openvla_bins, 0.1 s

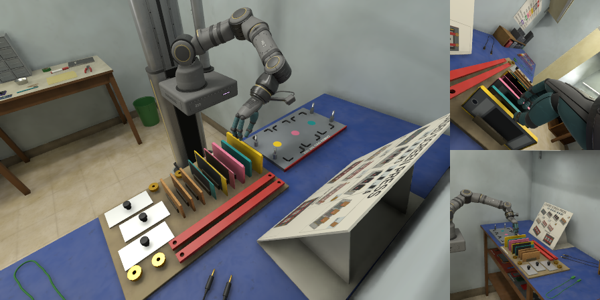R 56 -45 652, -12 85 52, -79 23 -57, 15, tips 12 25 104, 20 53 105, 5 53 105. Base. Camera 1288, -9 -76 -64

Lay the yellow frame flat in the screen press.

128 133 132 128 128 128 50 128 128 128 128 128 128 128 128 128 128 128 128
